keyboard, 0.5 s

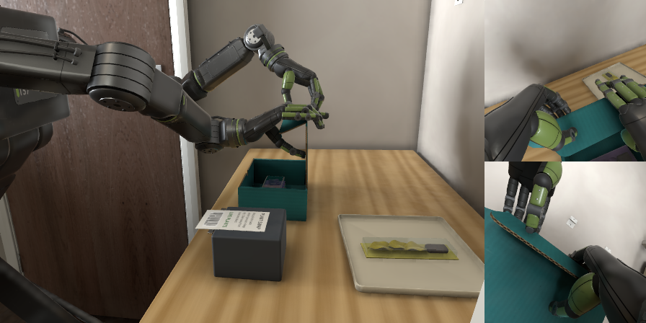R 140 180 795, 85 49 -17, 48 -87 -10, 71, tips 16 7 125, 21 104 125, 4 83 126, -13 84 122, -27 99 105. L 138 136 902, -3 92 -39, -98 5 20, 25, tips 17 -27 124, 21 -67 125, 4 -67 125, -12 -67 122, -28 -68 109. Base. Camera 347, -1 28 96, 100 3 0

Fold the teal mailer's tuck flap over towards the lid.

R> a26 r3 s106 i3 j14 x19 thumb 1 7 -1 index 0 -8 2 middle 0 -2 -1 ring 0 5 0 L> a1 f21 s1 x10 thumb 0 -5 -1 index 0 3 -1 middle 0 3 -1 ring 0 1 -1 little 0 5 0
